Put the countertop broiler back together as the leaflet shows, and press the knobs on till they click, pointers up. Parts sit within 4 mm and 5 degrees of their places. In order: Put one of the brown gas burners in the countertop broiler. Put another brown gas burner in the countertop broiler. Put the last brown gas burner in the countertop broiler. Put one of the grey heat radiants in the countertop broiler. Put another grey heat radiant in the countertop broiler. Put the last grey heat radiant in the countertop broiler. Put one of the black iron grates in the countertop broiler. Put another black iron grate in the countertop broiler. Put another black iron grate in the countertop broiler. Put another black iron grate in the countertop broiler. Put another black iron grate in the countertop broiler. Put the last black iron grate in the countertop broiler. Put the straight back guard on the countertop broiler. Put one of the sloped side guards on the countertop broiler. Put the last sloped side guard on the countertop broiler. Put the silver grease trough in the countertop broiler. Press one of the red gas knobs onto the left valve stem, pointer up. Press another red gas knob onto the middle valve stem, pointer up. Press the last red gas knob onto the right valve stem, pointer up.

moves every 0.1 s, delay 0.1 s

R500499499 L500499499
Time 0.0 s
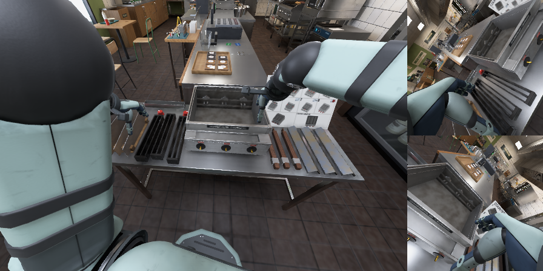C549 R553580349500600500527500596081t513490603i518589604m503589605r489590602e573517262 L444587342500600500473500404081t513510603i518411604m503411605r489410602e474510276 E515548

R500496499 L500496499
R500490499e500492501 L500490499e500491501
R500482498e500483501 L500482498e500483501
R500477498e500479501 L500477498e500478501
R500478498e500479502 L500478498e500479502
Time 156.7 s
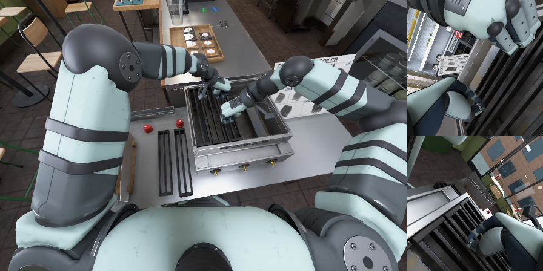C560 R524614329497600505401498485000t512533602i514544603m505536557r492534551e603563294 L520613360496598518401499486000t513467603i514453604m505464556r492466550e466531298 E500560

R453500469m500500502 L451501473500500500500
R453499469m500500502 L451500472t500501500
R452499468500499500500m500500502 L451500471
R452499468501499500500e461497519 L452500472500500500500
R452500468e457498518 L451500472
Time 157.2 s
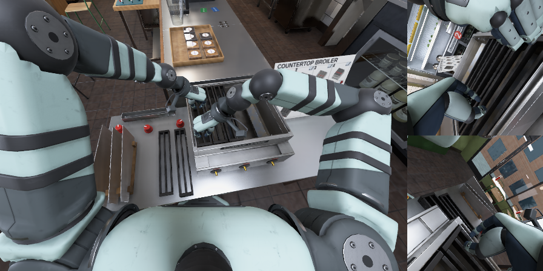C560 R497613311498600506401499485004t512527604i513551606m505536561r492534555e585562305 L493612345497598519401499486004t513473604i513449606m505464562r492466555e451517287 E500560

R453501469e454497515 L452502472
R453502469e449497512 L452505472500499501500
R455509470501500500500e450502510 L455512472
R459520472 L459521473
R465532477 L466532475500500500500
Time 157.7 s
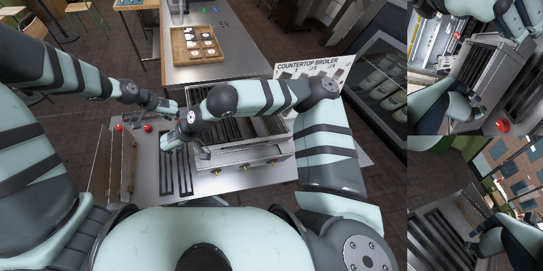C560 R475615297498600507401499485004t512527604i513551606m505536562r492534555e565561311 L470615333497598519401500485004t513473604i513448606m505464562r492466555e441513282 E500560

R473542483 L475542479
R481549488501499500500e474534502 L483549482500500501500
R487553492 L488551484
R491549494 L492547487
R494540495 L494539490
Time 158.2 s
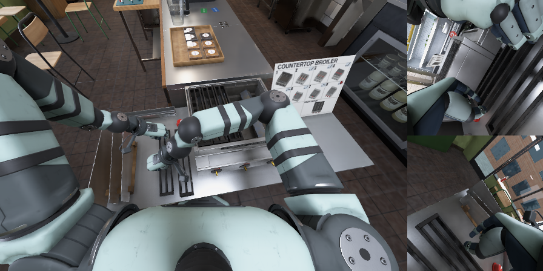C560 R461638289499600508401500484004t512527604i513551606m505536562r492534555e548575312 L458637322497598520401500485004t513473604i513448606m505464562r492466555e430525292 E500560

R496527496 L496526492501500500500
R498513498 L499512495
R500504498500500500500 L500503498
L501500499
hold
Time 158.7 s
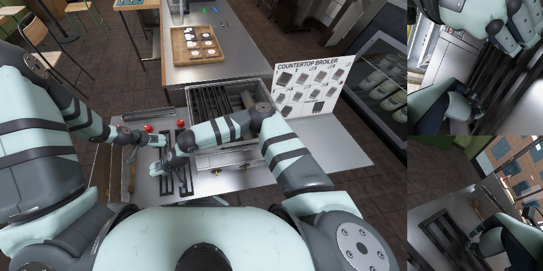C560 R459650287499600508401500483004t512527604i513551606m505536562r492534555e546583311 L456649319497598520401500485004t513473604i513448606m505464562r492466555e426536299 E500560

hold
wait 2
R502499499 L502499499
L503499500
hold
hold
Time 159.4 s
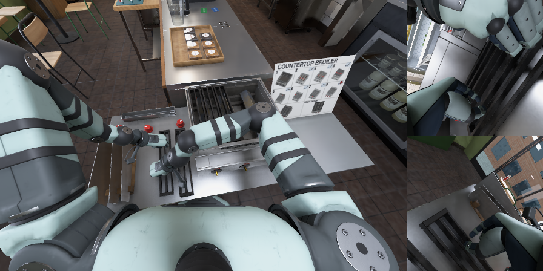C560 R459650287499600508401500483004t512527604i513551606m505536562r492534555e546583311 L456649320497598520401500485004t513473604i513448606m505464562r492466555e426536299 E500560

hold
R502508499e502510499 L501508499
R502516499 L502516499
R502519500 L502519500
R501516500 L502517500
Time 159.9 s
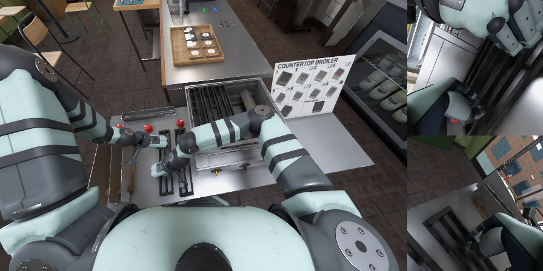C560 R459655287499600508401500483004t512527604i513551606m505536562r492534555e546586311 L456654320497598520401500485004t513473604i513448606m505464562r492466555e426541301 E500560

R501514499 L501514499
R501510498 L501511499
R501506498
L501503499500500501500i499495501
R501502500500500500500i499503500 Li499494501
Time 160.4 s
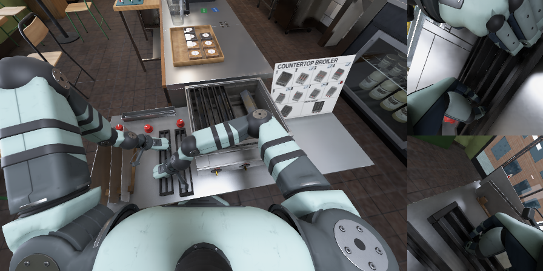C560 R459659288498600509401500484003t512527604i513549605m505536562r492534555e546589311 L456658320497598521401500485003t512474604i514453604m505464562r492466555e425545304 E500560

Ri499504500 Li499493501
Rt500501501i500501501 Li499497501
Rt500504500i500499501 L501503499i500500501
Rt500505500i500498501
Rt500506500i500496501 Li500502501
Rt500501500i500495500 Li500502501
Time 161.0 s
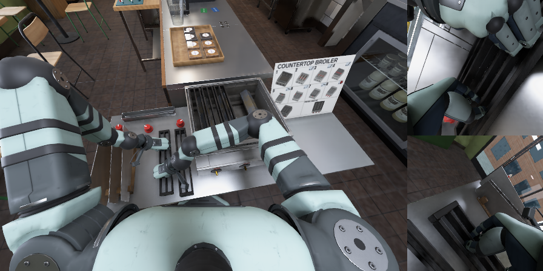C560 R459660288499600508401500484000t512529605i513548605m505536562r492534555e547590311 L456659320497598521401500485002t512474604i514455605m505464562r492466555e425545304 E500560

Rt500503499 Lt502486496i502510496m500500499r500500499
Rt502517493i503484493m500500499r500500499 Lt503471487i505525485m500500497r500500497
Rt504531484i506472483m500500498r500500497 Lt506462478i508532475
Rt506539476i509465474m500500497 Lt505464479m500500497r500500498
R501499498i508466475m500500497r500500498 Lt505464479i507531477m500500497r500500498
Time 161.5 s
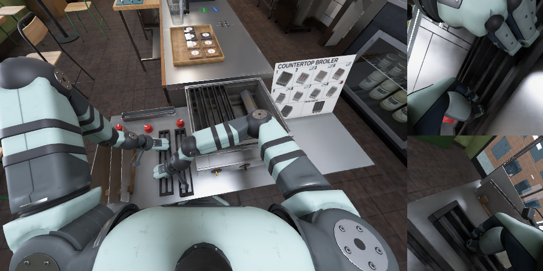C560 R460660287499600508401500484000t513531605i514545606m505536561r492534554e547589310 L457659320496598520401500485000t513471604i514458604m505464560r492466553e425546303 E500560

Rm500500497r500500498 Lr500500498
R501494498m500500497r500500498 L501493499m500500497r500500498
R501485499r500500498 L502484499
R501472502m500500497r500500498e501483503 L502472502m500500497r500500498
R503461505501500499500e502476504 L503462505500500499500
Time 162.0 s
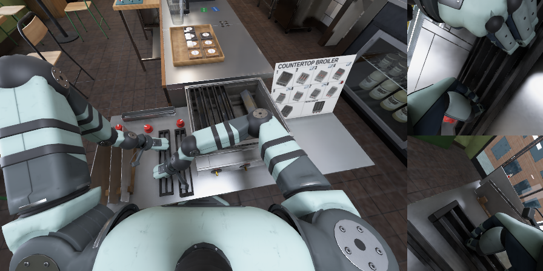C560 R460658287499600508401500484000t513532604i514544605m505536556r492534551e547588310 L457657319497598520401500485000t513470604i514458604m506463556r492466550e426543302 E500560

R504454508r500500498 L504452508
R504452509500500498500m500501499r500501498 L505448510501500499500m500499499r500499498
R505450511 L505447511501500498500
R507451511500500498500e506469500 L506450511
R511452514e512471499 L511451514500500498500
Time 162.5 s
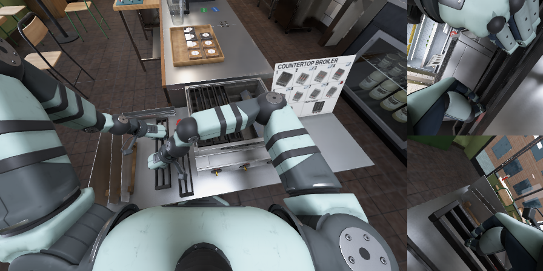C560 R461636292501600509401502484000t513532604i514544605m505537554r492535548e548572312 L458635324499598521401502485000t513470604i514458604m506463553r492465547e429525291 E500560

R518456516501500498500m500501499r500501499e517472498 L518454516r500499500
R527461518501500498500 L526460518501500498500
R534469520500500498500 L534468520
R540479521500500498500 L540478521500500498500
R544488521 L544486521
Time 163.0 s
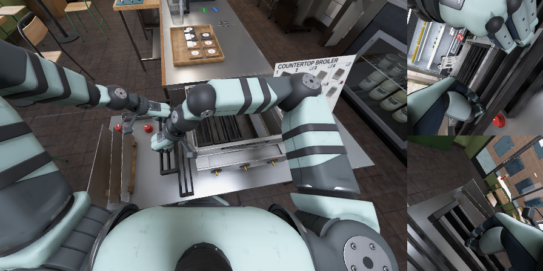C560 R472615302504600509401505484000t513532604i514544605m505538553r492536547e560558311 L469614333502598521401505485000t513470604i514458604m506462553r492464547e437514282 E500560

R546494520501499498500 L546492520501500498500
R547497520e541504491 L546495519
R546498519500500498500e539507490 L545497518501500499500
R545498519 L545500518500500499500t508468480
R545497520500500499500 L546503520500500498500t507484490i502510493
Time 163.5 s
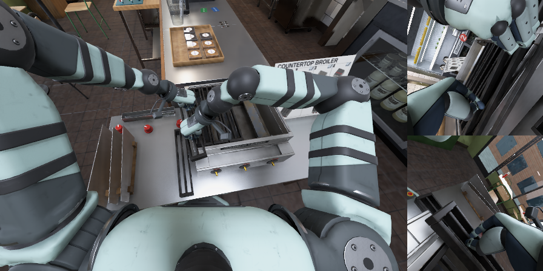C560 R496613313507599510402508484000t512532604i514545605m505538553r492536547e581559306 L492611344504598521401507485000t509453596i518475594m506462553r492464547e448517287 E500560

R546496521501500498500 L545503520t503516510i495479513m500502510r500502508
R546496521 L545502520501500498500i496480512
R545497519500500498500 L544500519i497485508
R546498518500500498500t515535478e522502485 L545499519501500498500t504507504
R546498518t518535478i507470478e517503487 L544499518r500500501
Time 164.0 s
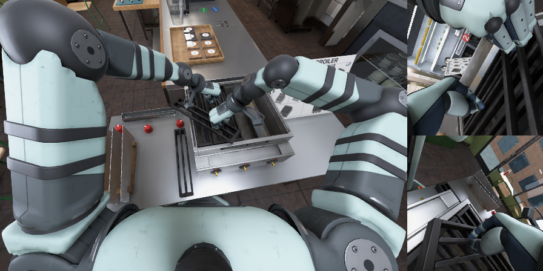C560 R522612325509599510402511484000t503535602i515541604m505538553r492536547e600559295 L518612356507598521402510485000t508457601i516467601m506464562r492466555e463529296 E500560

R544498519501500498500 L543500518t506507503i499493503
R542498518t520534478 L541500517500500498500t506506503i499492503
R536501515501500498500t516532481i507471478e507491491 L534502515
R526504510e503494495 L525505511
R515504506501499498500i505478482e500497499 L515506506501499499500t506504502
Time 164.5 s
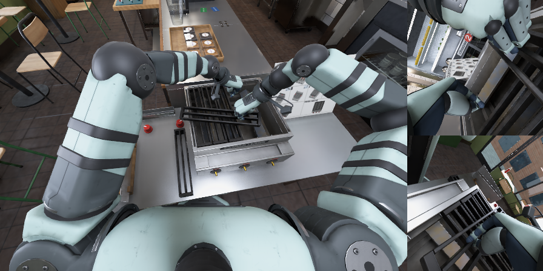C560 R543614334511599510402512484000t499542599i516532600m505538552r492536547e606558290 L538613365509598520402512485000t507459602i516465603m506464562r492466556e471540301 E500560

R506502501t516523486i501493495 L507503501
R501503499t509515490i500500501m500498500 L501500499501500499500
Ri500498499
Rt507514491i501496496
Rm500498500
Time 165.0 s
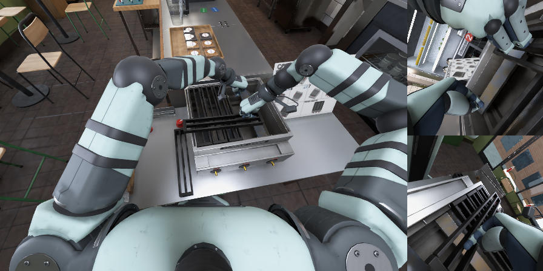C560 R547615336512599511402514484000t510553595i519518591m505540553r492536547e607557290 L543615367510597521402513485000t507459603i515464603m505463562r492466556e474545303 E500560

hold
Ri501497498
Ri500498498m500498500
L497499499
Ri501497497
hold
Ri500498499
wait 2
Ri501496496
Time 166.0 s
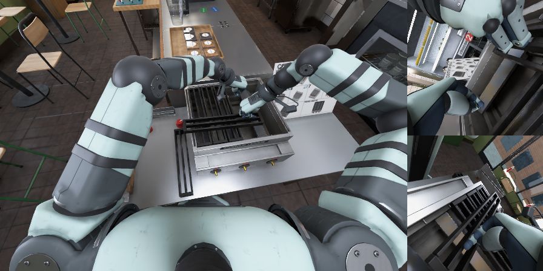C560 R547615336512599511402514484000t510553595i519517590m505541554r492536547e607557289 L542615367510597521402513485000t507459603i515464603m505463562r492466556e474545303 E500560

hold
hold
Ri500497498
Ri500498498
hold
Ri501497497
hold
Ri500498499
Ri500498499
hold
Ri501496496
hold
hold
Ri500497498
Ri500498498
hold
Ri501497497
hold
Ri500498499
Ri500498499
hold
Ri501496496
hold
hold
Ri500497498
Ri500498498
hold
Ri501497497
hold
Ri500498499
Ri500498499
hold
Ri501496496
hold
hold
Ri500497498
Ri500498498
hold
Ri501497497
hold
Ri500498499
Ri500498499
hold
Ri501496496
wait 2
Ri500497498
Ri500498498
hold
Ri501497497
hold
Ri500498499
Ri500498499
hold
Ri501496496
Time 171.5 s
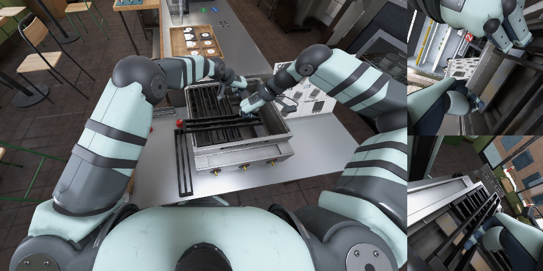C560 R547615336512599510402514484000t511553595i519517590m505541554r492536547e607557289 L542615367510597521402513485000t507459603i515464603m505463562r492466556e474545303 E500560

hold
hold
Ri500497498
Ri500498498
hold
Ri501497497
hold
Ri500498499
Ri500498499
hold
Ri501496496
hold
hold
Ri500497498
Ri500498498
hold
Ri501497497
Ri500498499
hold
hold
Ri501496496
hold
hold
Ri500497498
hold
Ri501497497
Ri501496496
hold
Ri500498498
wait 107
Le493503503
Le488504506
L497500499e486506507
